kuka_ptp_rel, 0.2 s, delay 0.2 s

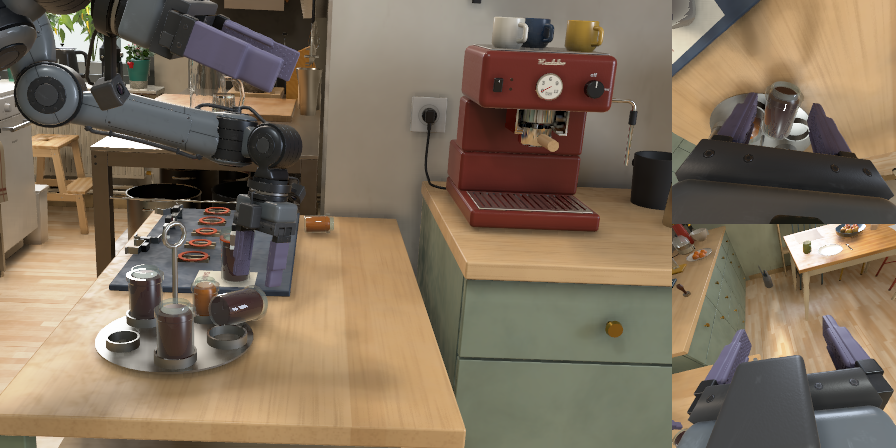R joints -7 22 -6 135 10 -59 16, 526 -291 1249, 93 -9 -36, -10 -100 1, 94. L joints 14 -4 11 70 -36 -91 -105, 476 203 879, -11 -13 -99, 75 -66 0, 64. Torso joints 628. Base. Camera 568 -961 1302, 3 96 -28, 100 -1 4

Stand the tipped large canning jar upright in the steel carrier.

R: PTP_REL {A1 -0.05, A2 0.01, A3 0.05, A4 0.01, A5 -0.06, A6 0.02, A7 0.04}
L: PTP_REL {A1 0.28, A2 1.58, A3 -3.51, A4 -4.11, A5 2.93, A6 4.67, A7 -1.11}
L: GRIP(75.2)
